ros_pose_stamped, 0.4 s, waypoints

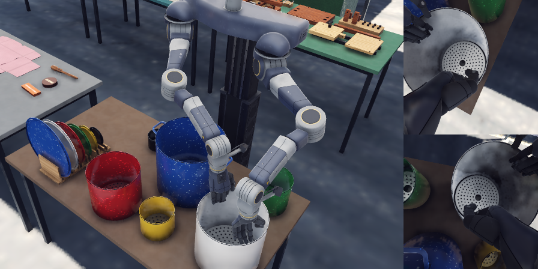R 369 215 253, -36 -51 -78, 34 71 -62, 4, tips 51 87 77, 21 106 124, 4 106 125, -13 107 122, -30 109 99. L 511 471 256, 24 57 -78, 44 66 61, 4, tips 50 -86 77, 21 -106 124, 4 -105 125, -12 -107 122, -30 -109 99. Base. Camera 1255 737 1345, -63 -44 -64, -60 80 5
right_pose: {position: {x: 0.3688, y: 0.2153, z: 0.2533}, orientation: {x: -0.227, y: -0.916, z: 0.306, w: 0.121}}
right_gripper: {position: 0.0040}
right_thumb: {thumb_x: 0.0505, thumb_y: 0.0866, thumb_z: 0.0770}
right_index: {index_x: 0.0211, index_y: 0.1057, index_z: 0.1242}
right_middle: {middle_x: 0.0040, middle_y: 0.1055, middle_z: 0.1253}
right_ring: {ring_x: -0.0125, ring_y: 0.1067, ring_z: 0.1216}
right_little: {little_x: -0.0299, little_y: 0.1088, little_z: 0.0990}
left_pose: {position: {x: 0.5114, y: 0.4705, z: 0.2565}, orientation: {x: 0.257, y: 0.909, z: 0.326, w: 0.042}}
left_gripper: {position: 0.0044}
left_thumb: {thumb_x: 0.0503, thumb_y: -0.0862, thumb_z: 0.0772}
left_index: {index_x: 0.0212, index_y: -0.1060, index_z: 0.1241}
left_middle: {middle_x: 0.0040, middle_y: -0.1051, middle_z: 0.1251}
left_ring: {ring_x: -0.0123, ring_y: -0.1072, ring_z: 0.1217}
left_little: {little_x: -0.0302, little_y: -0.1086, little_z: 0.0992}
base: {forward: 0.0000, left: 0.0000, turn_left: 0.000}

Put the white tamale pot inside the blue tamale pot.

right_pose: {position: {x: 0.3560, y: 0.1939, z: 0.2493}, orientation: {x: -0.230, y: -0.916, z: 0.304, w: 0.122}}
right_gripper: {position: 0.0041}
right_thumb: {thumb_x: 0.0503, thumb_y: 0.0866, thumb_z: 0.0768}
right_middle: {middle_x: 0.0039, middle_y: 0.1063, middle_z: 0.1253}
right_little: {little_x: -0.0301, little_y: 0.1094, little_z: 0.0992}
left_pose: {position: {x: 0.5226, y: 0.4935, z: 0.2586}, orientation: {x: 0.255, y: 0.909, z: 0.326, w: 0.047}}
left_gripper: {position: 0.0048}
left_thumb: {thumb_x: 0.0501, thumb_y: -0.0860, thumb_z: 0.0774}
left_index: {index_x: 0.0213, index_y: -0.1056, index_z: 0.1248}
left_middle: {middle_x: 0.0040, middle_y: -0.1046, middle_z: 0.1251}
left_ring: {ring_x: -0.0124, ring_y: -0.1073, ring_z: 0.1215}
left_little: {little_x: -0.0301, little_y: -0.1087, little_z: 0.0994}
base: {forward: 0.0001, left: -0.0003, turn_left: 0.001}
